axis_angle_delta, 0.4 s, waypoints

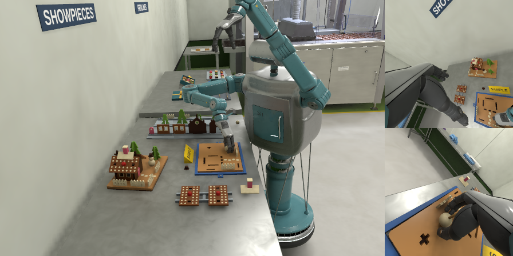R 458 -13 31, -1 0 -100, 49 87 -1, 44, tips 15 17 124, 24 76 125, 7 76 125. L 496 9 525, 6 0 -100, -100 0 -6, 96, tips 15 12 123, 21 -106 124, 4 -106 125. Base. Camera 1441 892 711, -59 -71 -39, -75 66 -6

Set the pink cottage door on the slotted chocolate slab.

right position: 0.0 0.0 1.3; thumb: 0.0 0.0 0.0; index: 0.0 0.0 0.0; middle: 0.0 0.0 0.0
base: 0.0 0.0 0.0
